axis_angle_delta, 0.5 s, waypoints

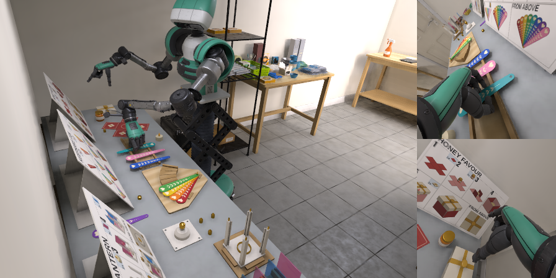R 513 -269 208, 30 -3 -95, 95 0 30, 72, tips 15 -12 123, 15 106 124, 6 44 75, -10 40 67, -21 39 59. L 457 203 11, 0 2 -100, 6 -100 -2, 12, tips 17 -27 107, 17 -64 108, 6 -43 74, -10 -40 66, -21 -39 60. Base. Camera 717 1381 747, -43 -76 -49, -88 47 6

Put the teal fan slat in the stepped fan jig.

right position: 0.0 0.0 0.0; gripper: 7.2; thumb: 0.0 0.0 0.0; index: 0.0 0.0 0.0; middle: 0.0 -0.1 0.0; ring: 0.0 0.0 0.0; little: 0.0 0.0 0.0
left position: 0.0 0.0 0.0; gripper: 0.0; thumb: 0.1 -1.0 -0.4; index: 0.2 1.1 -0.5; middle: 0.0 0.0 -0.4; ring: 0.0 0.0 -0.4; little: 0.1 0.0 -0.3
